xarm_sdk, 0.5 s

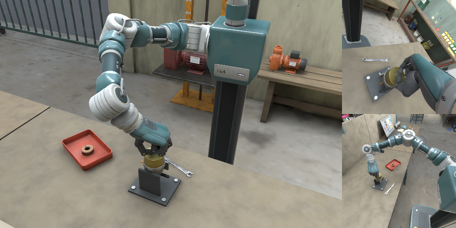R 574 -91 134, -1 0 -100, -54 84 1, 0, tips 15 35 106, 19 56 109, 7 45 63, -10 42 56, -22 42 51. Camera 1126 168 686, -77 -30 -56, -37 93 1
arm.set_servo_cartesian([574.4, -91.4, 134.2, 179.7, -0.8, -147.4])
arm.set_gripper_position(4)
arm.move_thumb(15.1, 35.1, 106.1)
arm.move_index(18.8, 56.2, 108.6)
arm.move_middle(6.7, 44.7, 62.6)
arm.move_ring(-10.4, 42.4, 55.9)
arm.move_little(-22.0, 42.1, 51.1)

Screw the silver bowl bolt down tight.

arm.set_servo_cartesian([574.1, -93.3, 134.5, 179.6, -0.8, -164.4])
arm.set_gripper_position(0)
arm.move_thumb(22.3, 56.3, 92.2)
arm.move_index(23.6, 34.4, 90.7)
arm.move_middle(6.6, 44.8, 62.5)
arm.move_ring(-10.6, 42.6, 55.5)
arm.move_little(-21.6, 42.1, 51.2)
